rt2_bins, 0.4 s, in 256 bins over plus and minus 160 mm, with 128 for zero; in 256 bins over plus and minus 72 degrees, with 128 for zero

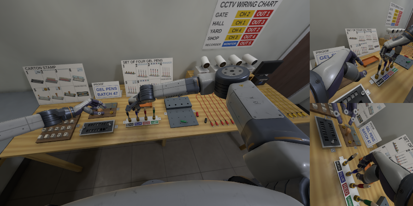R 540 60 137, 0 -1 -100, 76 65 0, 17, tips 15 31 124, 24 62 125, 6 63 125, -10 40 66, -21 39 59. L 533 248 175, 3 -73 -68, -92 24 -30, 10, tips 15 -29 124, 15 -64 125, 7 -44 74, -10 -40 66, -21 -39 60. Base. Head -7 49. Camera 127 -10 657, 66 -8 -75, -12 -99 0

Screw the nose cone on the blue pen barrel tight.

0 128 127 128 128 128 176 210 128 128 128 128 128 128 128 128 128 128 128 128 128 128 128 128 128 128 128 128 128 228 128 128 128 128 128 128 128 128 128 128 128 128 128 128 128 128 128 128 128 128
